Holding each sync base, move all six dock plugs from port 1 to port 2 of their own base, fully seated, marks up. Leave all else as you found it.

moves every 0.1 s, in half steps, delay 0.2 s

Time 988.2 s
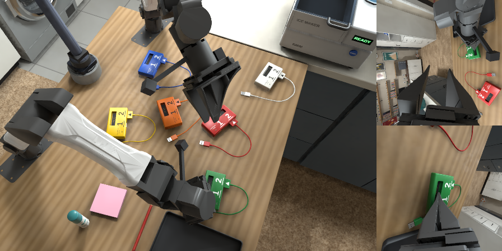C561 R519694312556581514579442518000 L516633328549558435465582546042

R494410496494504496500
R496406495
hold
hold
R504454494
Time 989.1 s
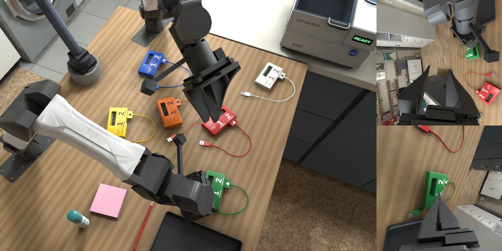C561 R518686312557581513579442518000 L516633328549558435465582546042

R500444496496502495540 L500470500497496499533
R496418495496502495540 L504466498502496499500
R488376498498500494540 L502438504503496501500
R477334501496498491540 L498406516
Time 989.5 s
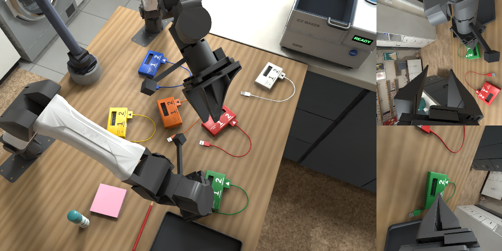C561 R518686312556582513580442518011 L516633328549558435465581546061

R455308507498496490535 L487384548500494500500
R430312518 L475380586500494500500
R403362522 L466422607508494503500
R391424525502496499500 L460458614515496505500
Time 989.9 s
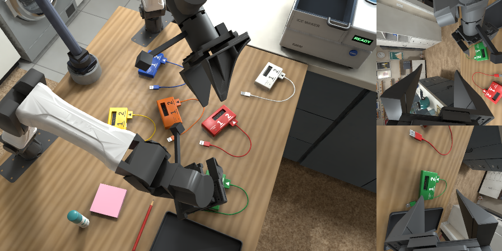C561 R516670312559580512578440519075 L516614329550552431467585541075

R404482524 L463464599508496503500
R427526521 L473468576500496500500
R459534515 L483484548
hold
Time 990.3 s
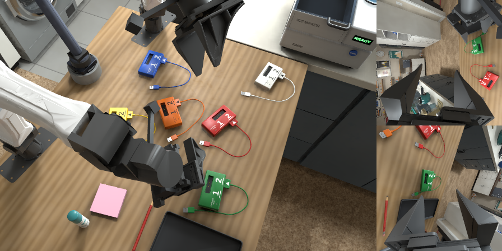C561 R504656315561578511576438519075 L512606341550554433466584542075

R493498503
hold
hold
hold
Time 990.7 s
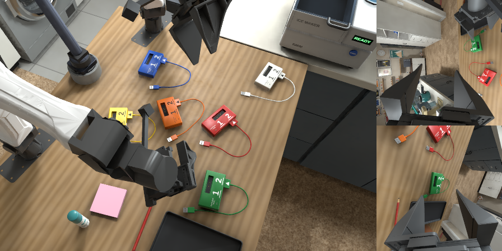C561 R500661316557581513579442518075 L511605345551554433466584542075

hold
hold
hold
hold
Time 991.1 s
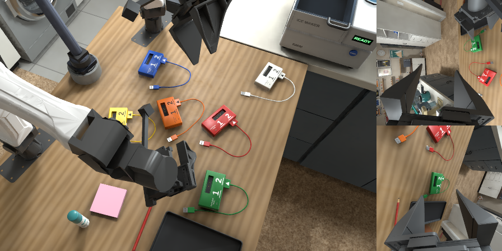C561 R500661316557581513579442518075 L511605345551554433466584542075

hold
hold
hold
hold
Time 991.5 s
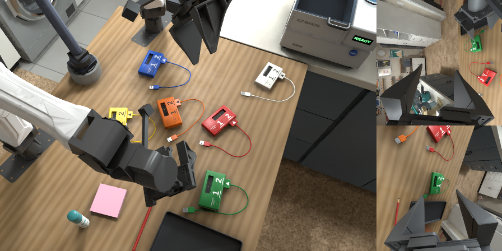C561 R500661316557581513579442518075 L511605345551554433466584542075

done
